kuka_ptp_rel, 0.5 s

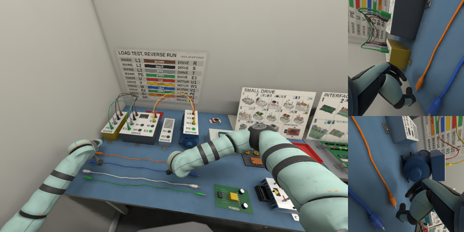R joints 73 36 -94 112 93 -142 155, 406 -158 38, -12 -49 -86, 97 -24 0, 10, tips 15 23 90, 15 55 92, 5 36 62. L joints 21 38 -14 100 31 -82 26, 535 364 37, 12 49 -86, -97 23 0, 10, tips 14 -24 90, 15 -56 91, 5 -36 62. Torso joints 267. Base. Head -7 36. Camera 133 -10 602, 74 -10 -66, -12 -99 1

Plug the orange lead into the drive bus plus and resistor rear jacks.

R: PTP_REL {A1 -3.10, A2 -1.74, A3 -0.61, A4 -4.15, A5 -4.03, A6 2.41, A7 -1.19}
R: GRIP(9.2)
L: PTP_REL {A1 -0.90, A2 -0.10, A3 -2.04, A4 -3.04, A5 -2.55, A6 6.22, A7 -2.08}
